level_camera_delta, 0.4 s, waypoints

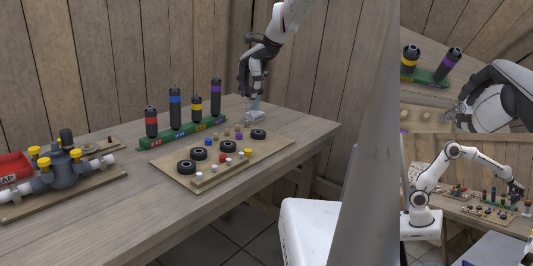R 183 291 1009, 0 100 0, -35 0 94, 26, tips 21 43 177, 34 90 178, 9 91 178, -14 57 94, -30 56 84. Base. Camera 1218, 0 41 91, 100 -1 0

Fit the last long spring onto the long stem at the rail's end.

R499512500500500500488t500503500i500490500m500493500r500500500l500500500 B500500500
